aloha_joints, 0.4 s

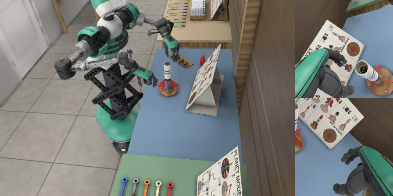R joints 125 82 -107 117 90 -59 11, 495 -288 248, 0 0 -100, 91 42 0, 59, tips 15 10 125, 23 83 126, 7 84 126, -10 40 66, -21 39 60. L joints 72 24 -50 112 46 -96 40, 505 2 258, 2 0 -100, -91 41 -1, 58, tips 14 -11 125, 24 -84 125, 6 -84 125, -10 -40 66, -22 -39 59. Torso joints 211. Base. Camera 1163 -1250 1193, -43 61 -67, 86 50 -10
[1.262, 0.423, -0.875, 1.959, 0.801, -1.682, 0.700, 0.60, 0.014, -0.011, 0.125, 0.024, -0.084, 0.125, 0.006, -0.084, 0.125, -0.010, -0.040, 0.066, -0.022, -0.039, 0.059, 2.180, 1.438, -1.867, 2.046, 1.572, -1.032, 0.194, 0.61, 0.015, 0.010, 0.125, 0.023, 0.083, 0.126, 0.007, 0.084, 0.126, -0.010, 0.040, 0.066, -0.021, 0.039, 0.060, 0.211, 0.000, 0.000, 0.000]

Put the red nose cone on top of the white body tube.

[1.126, 0.675, -0.784, 1.985, 0.886, -1.518, 0.531, 0.61, 0.015, -0.010, 0.125, 0.024, -0.084, 0.125, 0.006, -0.084, 0.126, -0.010, -0.040, 0.065, -0.021, -0.039, 0.059, 2.179, 1.437, -1.868, 2.046, 1.571, -1.031, 0.195, 0.62, 0.015, 0.010, 0.124, 0.023, 0.084, 0.126, 0.007, 0.084, 0.126, -0.010, 0.040, 0.066, -0.021, 0.039, 0.060, 0.211, 0.000, 0.000, 0.000]
